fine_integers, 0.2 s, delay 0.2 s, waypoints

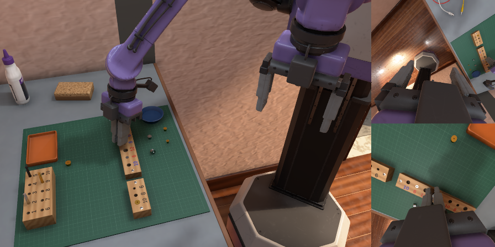R 526 -442 47, 20 -3 -98, -15 -99 0, 9. L 547 -44 318, 0 0 -100, 0 -100 0, 94. Camera 1012 8 675, -66 -35 -67, -48 88 1
52571,-44250,4654,31005,-2320,3224,890,54701,-4415,31780,31415,27,2,9400

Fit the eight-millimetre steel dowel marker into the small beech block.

51939,-43523,4434,30941,-2314,3478,675,54683,-4395,31796,31413,28,5,9400
